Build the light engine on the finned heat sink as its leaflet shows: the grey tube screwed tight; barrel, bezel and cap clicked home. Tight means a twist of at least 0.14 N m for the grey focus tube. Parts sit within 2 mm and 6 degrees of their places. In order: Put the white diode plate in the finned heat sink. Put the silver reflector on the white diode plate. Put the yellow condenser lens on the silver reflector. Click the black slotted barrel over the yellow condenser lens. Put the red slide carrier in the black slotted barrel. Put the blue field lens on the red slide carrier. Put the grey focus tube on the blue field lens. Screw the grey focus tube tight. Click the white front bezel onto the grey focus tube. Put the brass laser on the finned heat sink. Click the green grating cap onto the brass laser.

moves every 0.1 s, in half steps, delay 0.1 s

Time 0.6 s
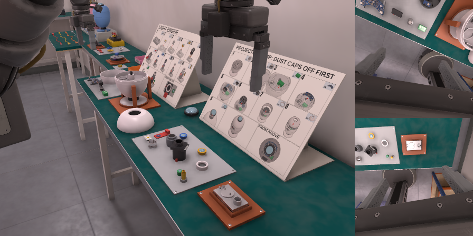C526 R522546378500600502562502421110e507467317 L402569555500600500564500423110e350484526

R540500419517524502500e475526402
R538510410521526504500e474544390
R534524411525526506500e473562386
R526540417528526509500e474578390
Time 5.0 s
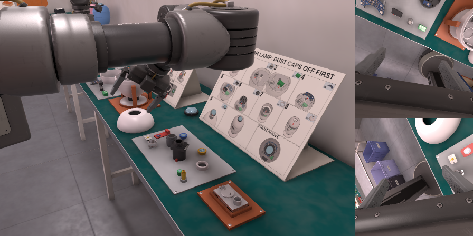C526 R460587451444581517583553519110e519526377 L402568555500600500564500423110e350484526

R503508513494470454500e440396584
R516508507495474455500e435406573
R526504507493476457500e435414560
R532498505494480461500e438422547
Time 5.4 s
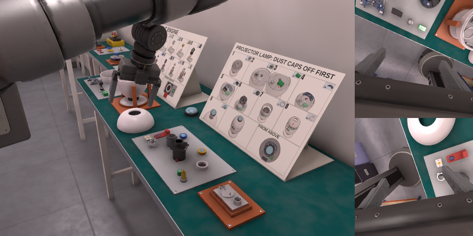C526 R461589454471596505590525537110e507505395 L402568555500600500564500423110e350484526

R534494504495484465500e443438538
R532492505497488471500e453450528
R528492503497492477500e461462521
R522494502499494483500e471474515
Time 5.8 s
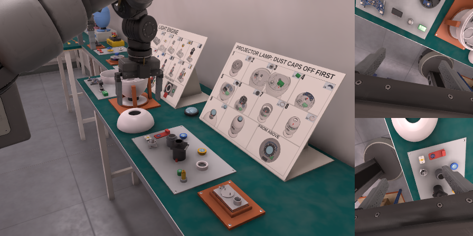C526 R468588455493600501589506546110e496491403 L402568555500600500564500423110e350484526

R513496500500496490500e482484509
hold
hold
R500500500
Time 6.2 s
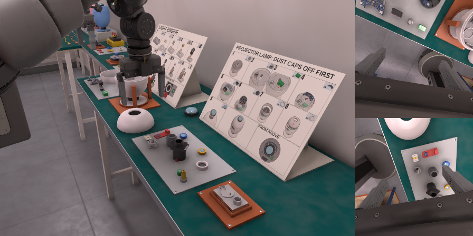C526 R470587455500600500588500548110e492487405 L402568555500600500564500423110e350484526

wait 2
R500510500500500500460
R500520500499500498460
R502528499499500498460
R502532499500500500460
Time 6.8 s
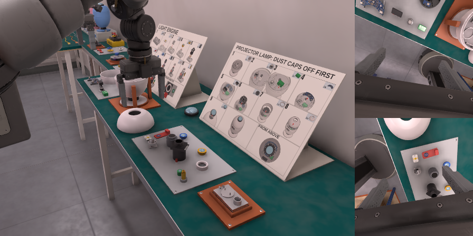C526 R470589456500600500588500548108e491489406 L402568555500600500564500423110e350484526

R502534499501500502460
R503536500500500500460
R503534500500500500464
R500534500
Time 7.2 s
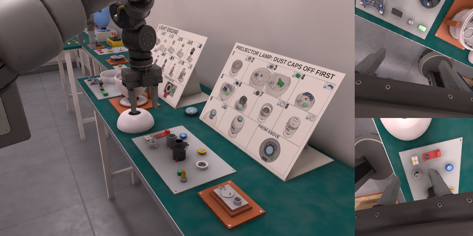C526 R471596456500600500588500548052e492494407 L402568555500600500564500423110e350484526

R501534502
R500534500
R503534500
R502534499
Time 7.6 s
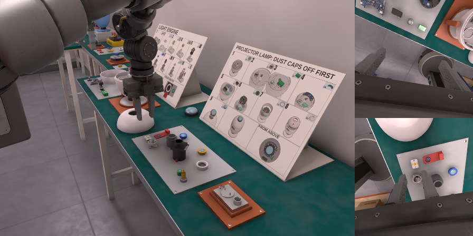C526 R471603456500600500588500548030e493500409 L402568555500600500564500423110e350484526

R500534500e496518508
R500534500e495520509
R501534502
R503534500502502499500
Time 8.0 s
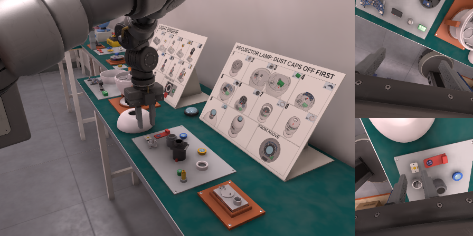C526 R471611456500600500588500548030e492504410 L402568555500600500564500423110e350484526

R502534499
R502534499
R500530500
R500522500
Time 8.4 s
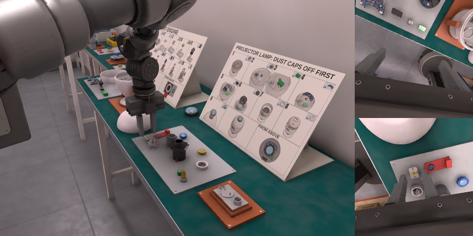C526 R472618456500600500588500547030e493510411 L403568555500600500564500423110e350484526

R500512500
hold
R500500500
hold
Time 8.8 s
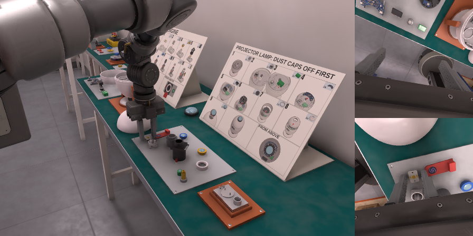C526 R472621456500600500588500547030e492513412 L402568555500600500564500423110e350484526

hold
R500500500500500500470
hold
hold
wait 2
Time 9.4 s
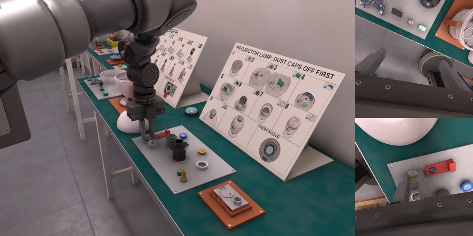C526 R472621456500600500588500547017e492513412 L402568555500600500564500423110e350484526

hold
R502486496
R505466493
R518450475
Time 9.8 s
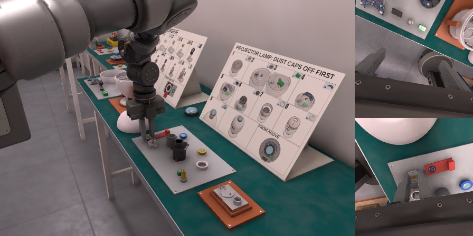C526 R472619456500600500588500547017e493512412 L402568555500600500564500423110e350484526

R537444447e538442452
R555450422
R570462405
R577476397
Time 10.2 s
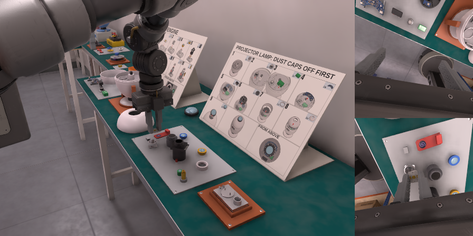C526 R480609444501600501588499547017e500502402 L402568555500600500564500423110e350484526

R577484395e567488395
R576488393e563498387
R577488395e560512377
R578490393e551512375
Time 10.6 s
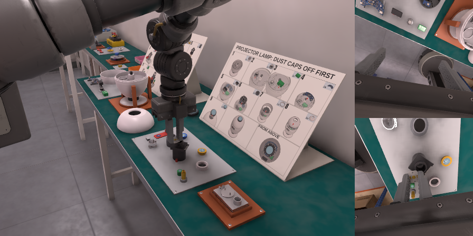C526 R496605423500600501588500547017e515499381 L403568555500600500564500423110e350484526

R577492395e539512376
R575496396e531520375
R576500393e523520372
R571512400e514532383
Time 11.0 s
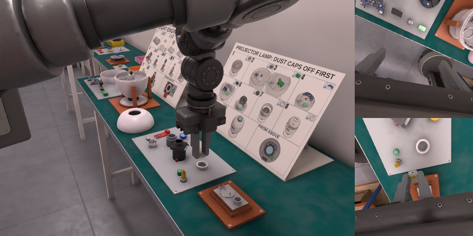C526 R513604402500600500588500547017e524502354 L402568555500600500564500423110e350484526

R565526412499500498500e509542400
R550538434e505542432
R530544461e504544463
R512536483e503536485
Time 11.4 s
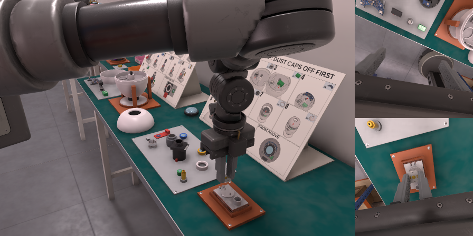C526 R525610386500600500588500547017e526509334 L403568554500600500564500423110e350484526

R502518496e502518493
Re500510497
hold
hold
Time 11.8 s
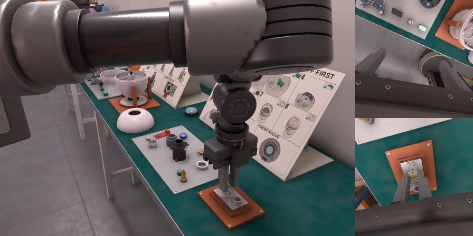C526 R526613385501600500588499547017e527514331 L402568555500600500564500423110e350484526

R500504500
R498510501
R498512501
R500510500
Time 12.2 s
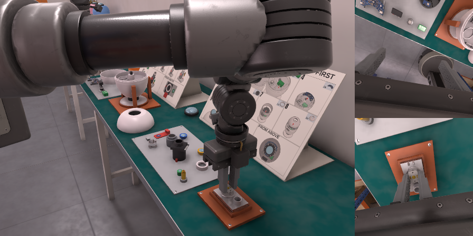C526 R525615385500600500588500547017e527515332 L403568555500600500564500423110e350484526

R500508500
R500508500
R500508500
R500506500
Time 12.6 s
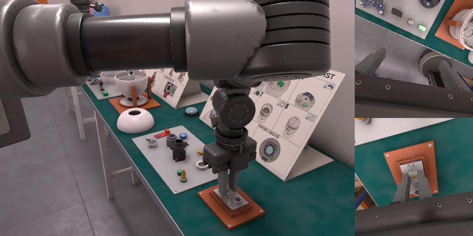C526 R525616385500600500588500547017e527516332 L402568555500600500564500423110e350484526

hold
hold
R499502498
R499504498
hold
hold
R500500500
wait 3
R500500500500500500521
hold
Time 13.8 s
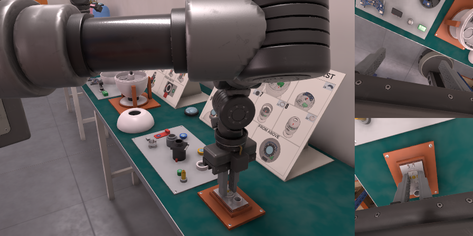C526 R525617385500600500588500547017e527517332 L402568555500600500564500423110e350484526

hold
hold
hold
hold
R497494503
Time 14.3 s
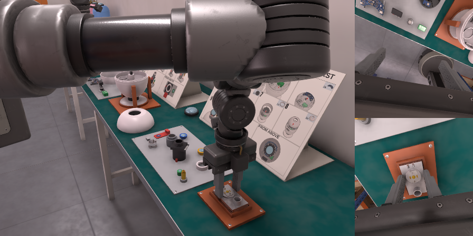C526 R525617385500600500588500547038e527517332 L402568555500600500564500423110e350484526

R489480512
R475468530
R457466555
R440470579
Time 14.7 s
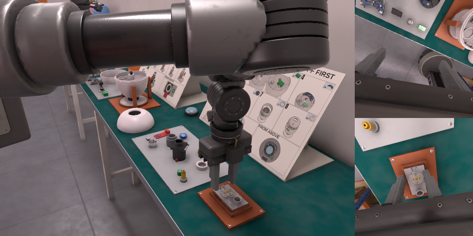C526 R522613389501600500588499547038e527515334 L403568555500600500564500423110e350484526

R427478594e496484601
R422482601e489486611
R421484602e480490619
R422486601e473494617
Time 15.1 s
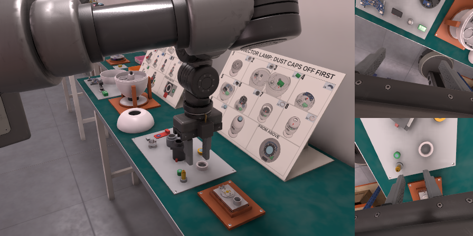C526 R507608408501600500588500547038e526512354 L402568555500600500564500423110e350484526

R421488600e466496614
R419492601e458500613
R421496602e449504613
R422506598e446510605
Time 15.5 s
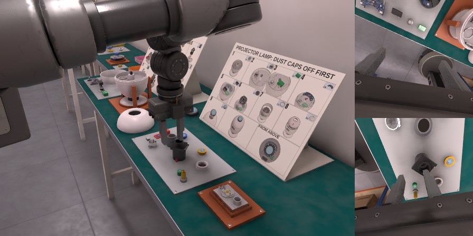C526 R490606428501600500588500547038e518511378 L403568555500600500564500423110e350484526

R432520588e446520592
R445532569e454526573
R467540542
R487538518
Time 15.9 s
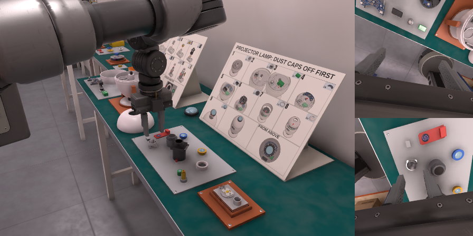C526 R477610445500600499588500547038e507515397 L402568555500600500564500423110e350483526

R497524503
hold
hold
R500500500
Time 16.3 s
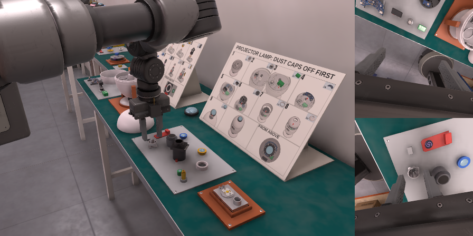C526 R476615446500600500588500547038e505519400 L403568555500600500564500423110e350483526

hold
R502510499
R502522499
R500528500501500502500
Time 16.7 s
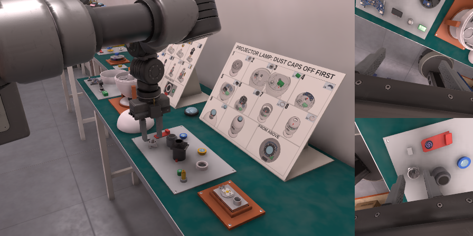C526 R476616446500600500588500547038e505519400 L402568555500600500564500423110e350483526

R500524500
R500514500
hold
R499500498
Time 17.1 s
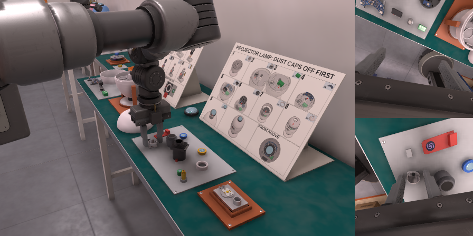C526 R476620446500600500588500547038e505523400 L402568555500600500564500423110e350483526

hold
hold
R500500500500500500462
hold
hold
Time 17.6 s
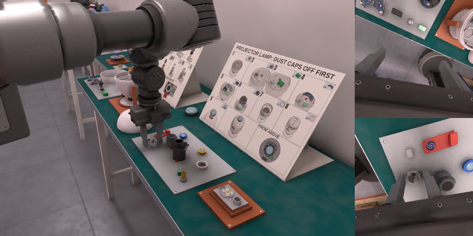C526 R476620446500600500588500547037e505523400 L402568555500600500564500423110e350483526

hold
hold
hold
R502492499
R503468495500498500500
